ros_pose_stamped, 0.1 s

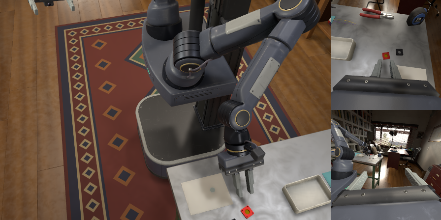R 468 -58 243, -21 97 -7, 95 22 21, 110. L 33 647 59, -3 63 -77, 100 5 0, 22. Camera 324 890 859, -15 -57 -81, -97 25 0
right_pose: {position: {x: 0.4683, y: -0.0580, z: 0.2427}, orientation: {x: -0.397, y: -0.614, z: -0.481, w: 0.483}}
right_gripper: {position: 0.1100}
left_pose: {position: {x: 0.0334, y: 0.6473, z: 0.0594}, orientation: {x: -0.648, y: -0.684, z: -0.231, w: 0.243}}
left_gripper: {position: 0.0225}

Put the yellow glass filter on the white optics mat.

right_pose: {position: {x: 0.4684, y: -0.0581, z: 0.2427}, orientation: {x: -0.397, y: -0.614, z: -0.482, w: 0.483}}
left_pose: {position: {x: 0.0321, y: 0.6572, z: 0.0560}, orientation: {x: -0.654, y: -0.697, z: -0.203, w: 0.216}}
